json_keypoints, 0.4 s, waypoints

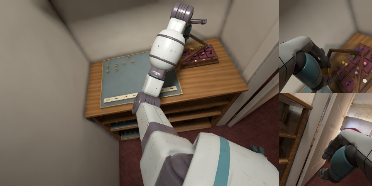R 428 -69 623, 56 13 -82, 83 -17 53, 30, tips 21 33 154, 30 83 155, 6 83 154. L 789 485 1003, 2 1 -100, -96 -29 -2, 17, tips 21 -35 153, 35 -72 154, 9 -73 154. Base. Camera 61 249 1604, 38 40 -83, 51 -84 -18
{"right": {"points": [361.7, -84.5, 722.1, 407.8, -65.2, 610.2, 448.9, -73.7, 636.7], "thumb": [21.0, 33.1, 153.7], "index": [29.7, 83.5, 155.0], "middle": [5.9, 82.9, 154.3]}, "left": {"points": [786.8, 484.6, 1122.9, 771.7, 480.2, 1002.5, 807.2, 490.8, 1003.4], "thumb": [21.1, -34.9, 152.8], "index": [34.7, -72.0, 154.2], "middle": [8.7, -72.7, 153.9]}, "base": [0.0, 0.0, 0.000]}

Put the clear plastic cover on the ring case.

{"right": {"points": [361.5, -84.8, 722.1, 407.6, -65.4, 610.2, 448.8, -73.9, 636.7], "thumb": [20.9, 33.1, 153.8], "index": [29.7, 83.1, 154.6], "middle": [5.9, 83.0, 154.3]}, "left": {"points": [835.3, 432.1, 1109.8, 827.8, 431.6, 989.5, 849.9, 429.7, 990.2], "thumb": [24.4, -63.8, 143.2], "index": [31.2, -56.7, 148.3], "middle": [7.9, -59.5, 147.7]}, "base": [0.1, 0.0, 0.000]}
